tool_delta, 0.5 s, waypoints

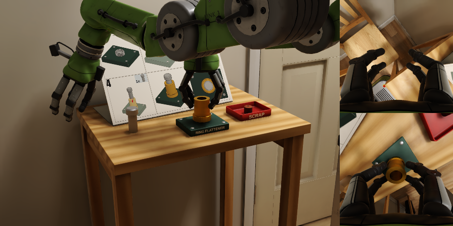R 78 371 1102, 0 100 0, 97 -1 -23, 39, tips 18 -28 147, 18 28 147, -18 27 147, -18 -28 147. L -255 331 964, -41 91 11, 26 0 97, 50, tips 18 33 147, 18 -33 147, -18 -33 147, -18 33 147. Base. Camera 448, -1 34 94, 100 3 0

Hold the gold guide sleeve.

R500500500500501502492t500505500i500495500m500495500r500505500 L500500500500500500499t500500500i500500500m500500500r500500500 B500500500
